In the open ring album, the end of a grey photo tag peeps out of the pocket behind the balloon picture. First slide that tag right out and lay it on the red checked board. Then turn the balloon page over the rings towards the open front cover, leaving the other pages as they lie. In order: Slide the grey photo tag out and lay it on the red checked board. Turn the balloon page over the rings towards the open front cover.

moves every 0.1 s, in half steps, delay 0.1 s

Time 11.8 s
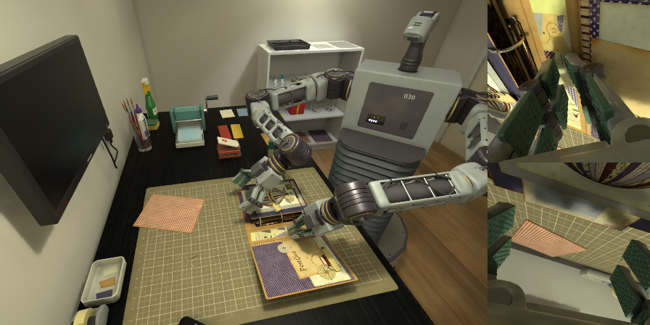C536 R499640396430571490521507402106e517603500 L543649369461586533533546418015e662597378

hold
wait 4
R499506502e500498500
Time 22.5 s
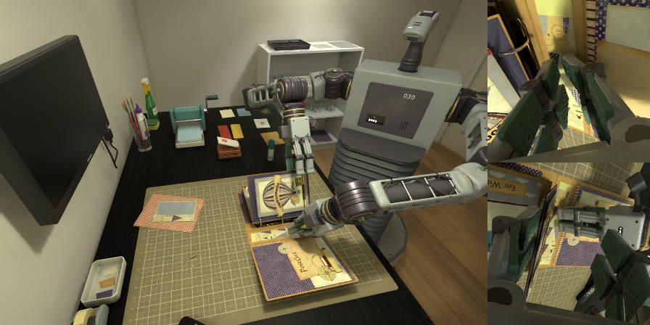C536 R543613397512585449518448417064e515603516 L544648369461586533533547418014e664597377

R512496468527500510484 L581436480500500500517
R513496464529500513500 L587444481
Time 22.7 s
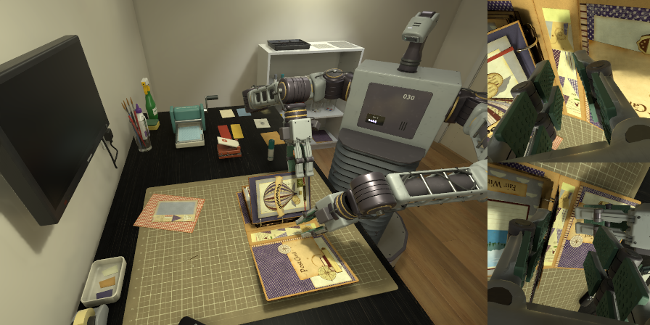C536 R543613395511589456519455413048e515602509 L551640366461586533533546418026e671593373

R511500463531500514486 L588448484502500501514
R510500464532500512500 L590448485
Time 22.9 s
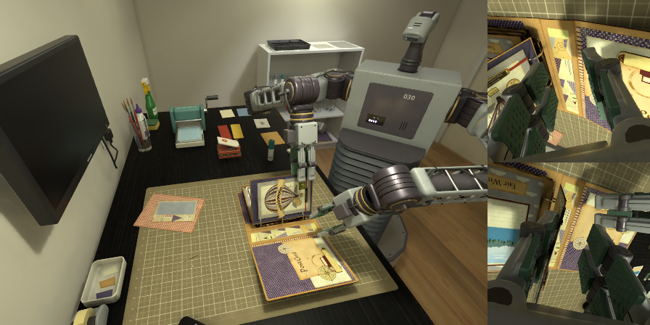C536 R545612391507594466521465408035e517599499 L560634363460586532533546418038e681591369

R512502465532502512500e535454414 L590448485501502498514e575482483
R512502468531502514500e520466454 L588448484e569478489
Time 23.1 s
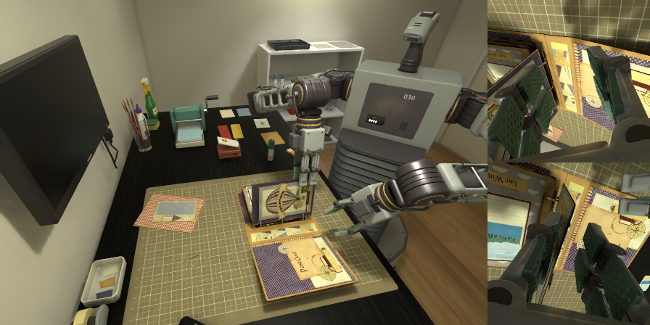C536 R545613387502598478522478405026e521596489 L570628362460586533533547418049e690590367

R510502469531502514500e544440426 L588448484501500498514e571484495
R510508464531502514500e555440423 L587450485e566488495
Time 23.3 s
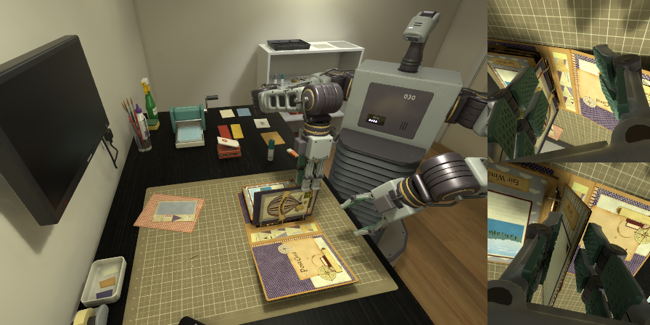C536 R547613383497599489522490403026e525590481 L579623359460586533533546418060e699587366

R512516456526502516500e561450424 L583450485501502498507e561488501
R516532445518502514500e568460428 L563464488e547492500
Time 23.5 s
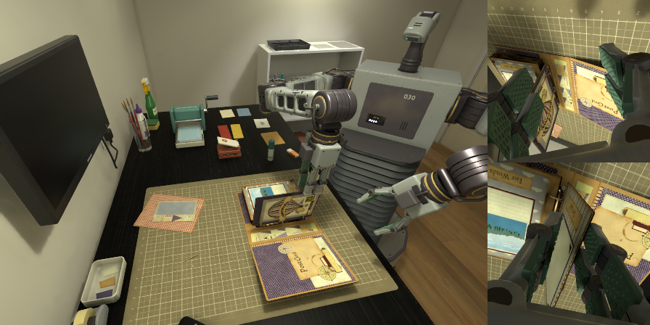C536 R548614379492600502522504402026e530583472 L589618358460586532534547418071e707586365

R517546434511500513500e574480429 L540476494
R516558432505500512500 L519484499
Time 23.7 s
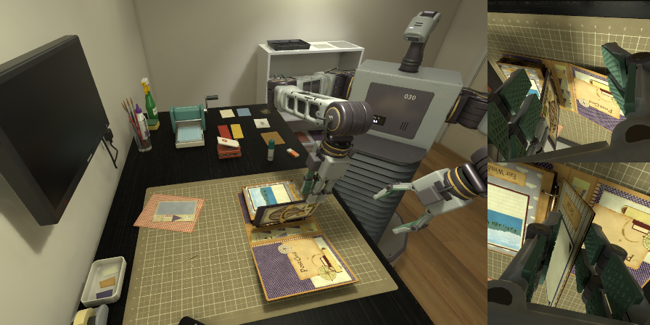C536 R549615374488599508521511403027e538578464 L595615356460586533533547418075e714585365

R517562439504500509500 L506492501500500500500
R515562451504500505500
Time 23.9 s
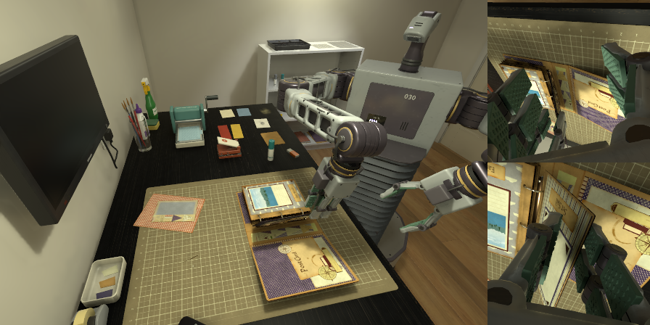C536 R551623364482598513519516403026e546578457 L599613355461586533533547418075e715584365

R511558463504500502500
R509554475
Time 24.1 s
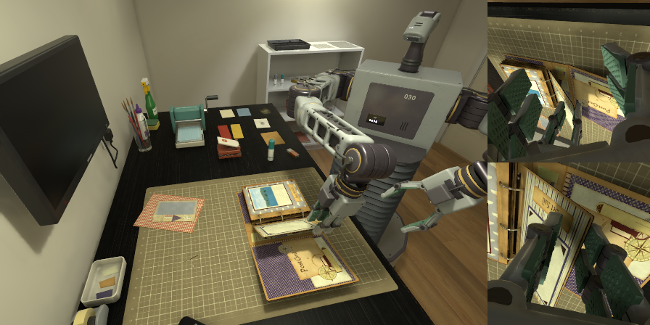C536 R552630358480597516519519404026e554581450 L599613355461586533533547418075e716584365

R507546483
R504534493
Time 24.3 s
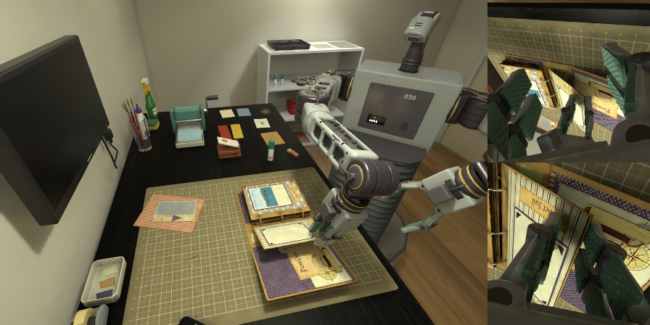C536 R553636355480596517519521404026e560584447 L599613355461586533533547418075e716584365

R502522496
R502510501
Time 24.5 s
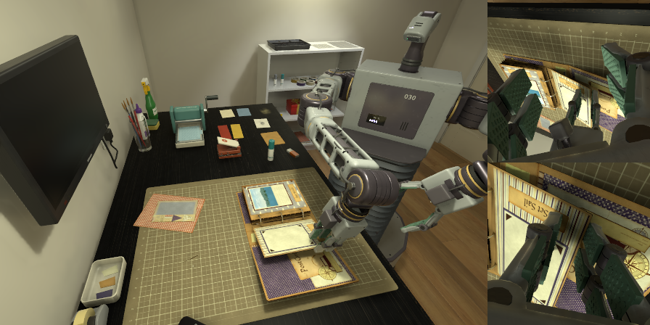C536 R554640354480597517519521404026e561586446 L599613355461586533533547418075e716584366

hold
R500498504
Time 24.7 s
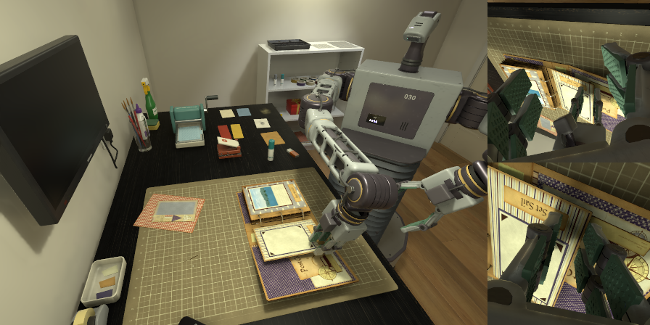C536 R554641353480597516519520404026e562587445 L599612356461586533533547418075e716584366

hold
hold
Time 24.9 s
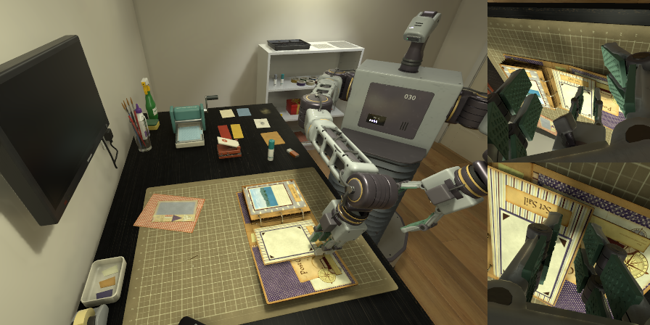C536 R554642353480597516519520404026e562587445 L599612356461586533533547418075e716584366

hold
R499498506 L497498505
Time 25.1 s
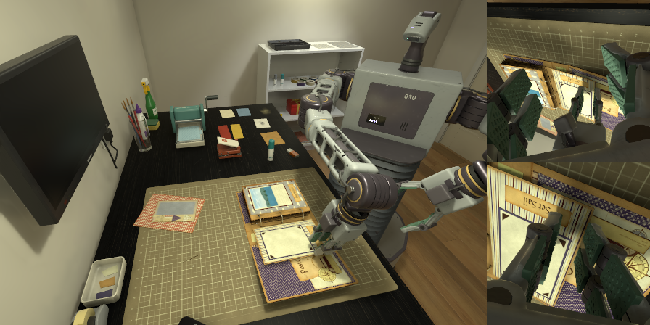C536 R554642353480597516519520404026e562587445 L599612355461586533533547418075e716584366

R498498508 L494496506
hold
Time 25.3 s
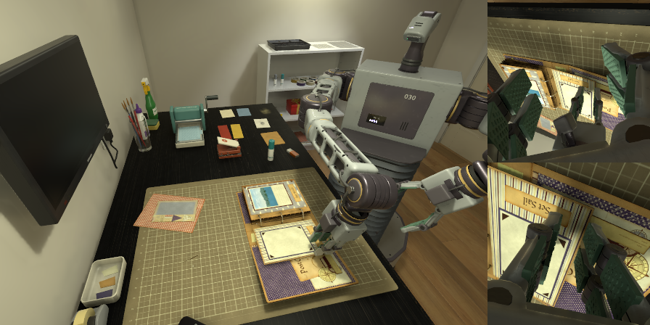C536 R554642353480597516519520404026e561587446 L599613356461586533533547418075e715584365

hold
L501498503
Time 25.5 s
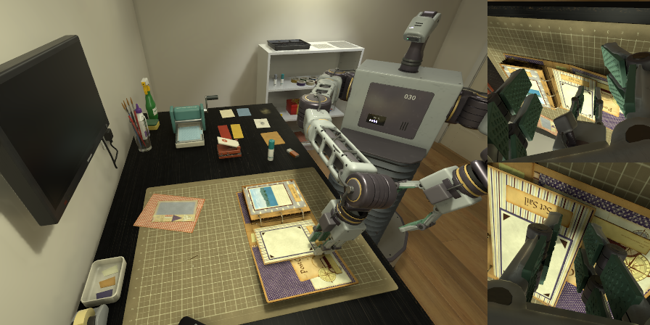C536 R554642354480597516519520404026e561587446 L598612356461586533533547418075e715584365

hold
R501498503
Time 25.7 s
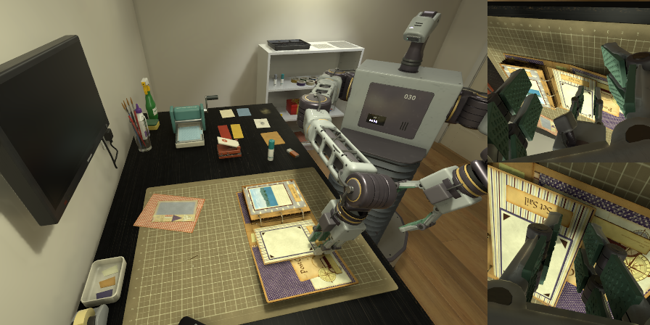C536 R554642354480597516519520404026e561587446 L598612356461586533533547418075e715584365

R502498496
R504488493500500500505
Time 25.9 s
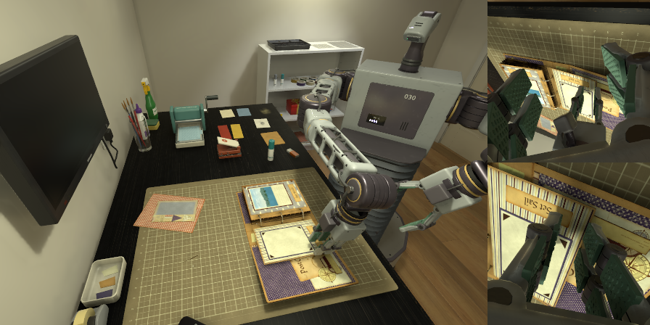C536 R554642354480597516519520404026e561587446 L598613356461586533533547418075e715584365

R504460497
R502436508497500501523
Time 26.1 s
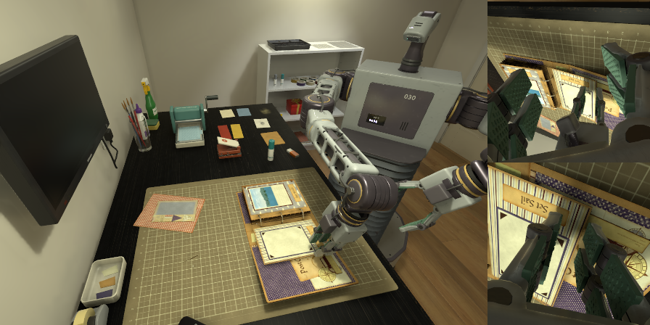C536 R554641352480597516519520404027e564587444 L598613356461586533533547418075e715584365

R504434522e478470511
R503442533500500500528e472470519
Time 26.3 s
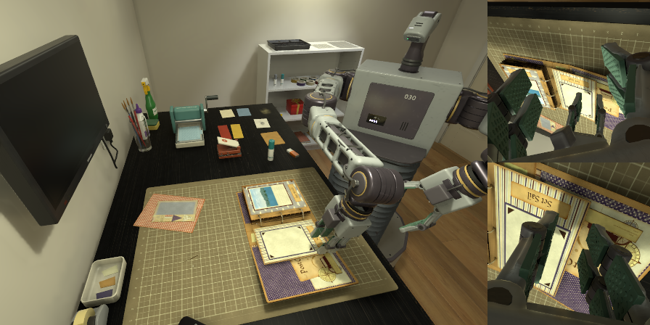C536 R555635352480597516519520404040e563584445 L598613356461586533533547418075e715584365

R503446533
R503454529501500498517
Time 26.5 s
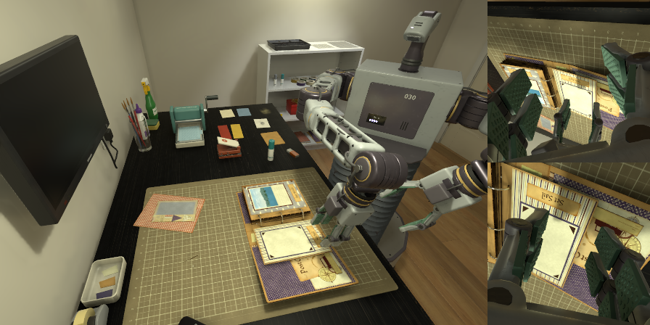C536 R555628355479597515519519404058e559580448 L598612356461586533533547418075e715584365

R504464522
R502478517
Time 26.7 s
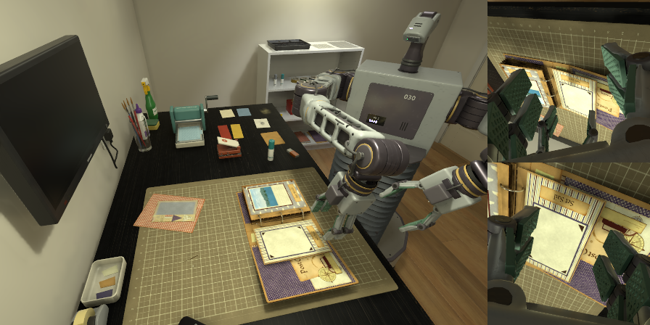C536 R555623358480597515519519404075e556578450 L598613356461586533533547418075e715584365

hold
hold
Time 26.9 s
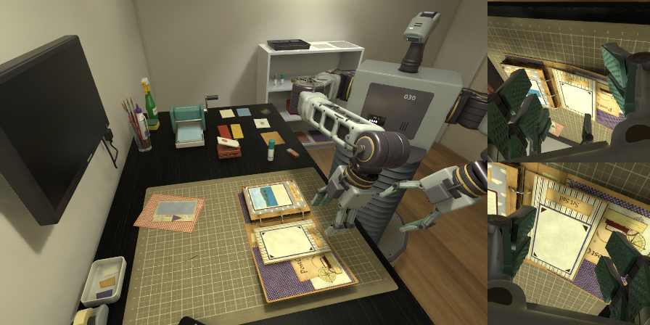C536 R556621360480597515519519404075e554577451 L598612356461586533533547418075e715584365

hold
hold
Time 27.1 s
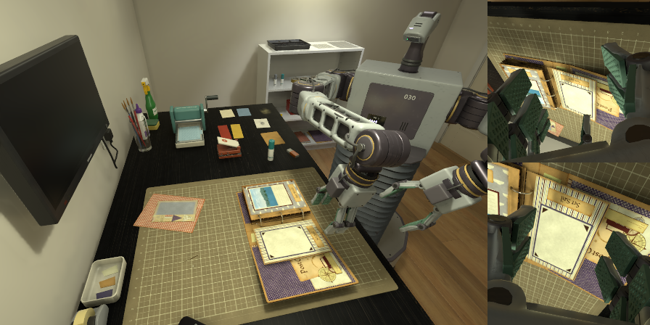C536 R556621360480597516519519404075e554577451 L598613356461586533533547418075e715584365

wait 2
R498496504
hold
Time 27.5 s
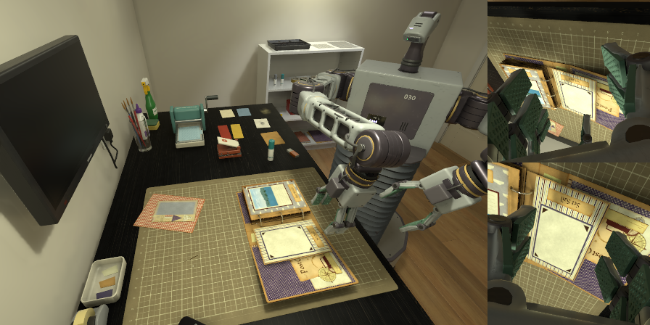C536 R556621360480597516519520404075e554577451 L598613356461586533533547418075e715584365

hold
hold
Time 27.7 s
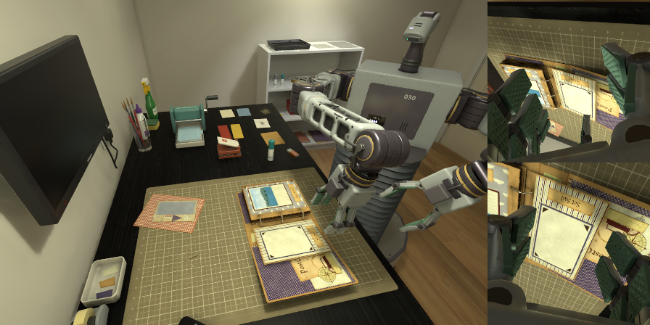C536 R555621360480597516519520404075e554577451 L598613356461586533533547418075e715584365

hold
hold
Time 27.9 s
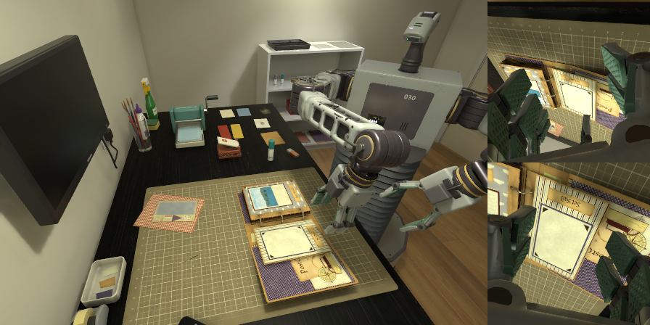C536 R555620360480597516519520404075e554577451 L598613356461586533533547418075e715584365

hold
hold
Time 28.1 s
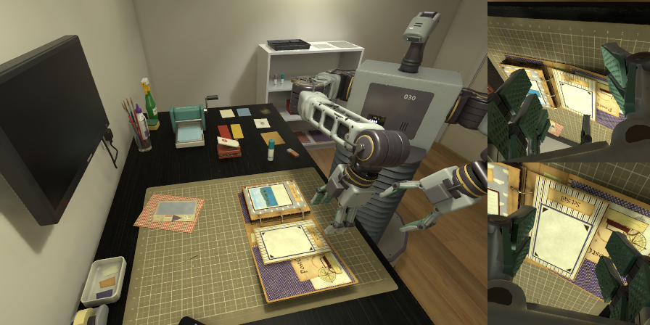C536 R555620360480597516519520404075e554577451 L598613356461586533533547418075e715584365

hold
hold
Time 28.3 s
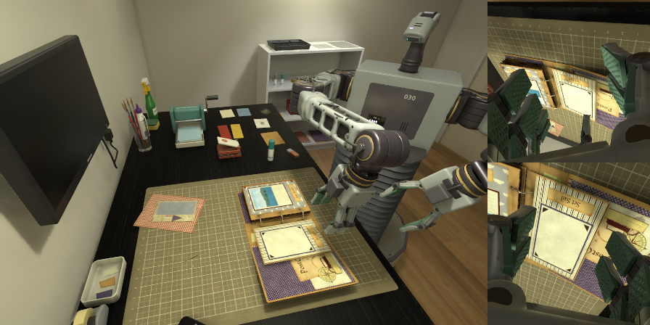C536 R555620360480597516519520404075e554577451 L598613356461586533533547418075e715584365

done
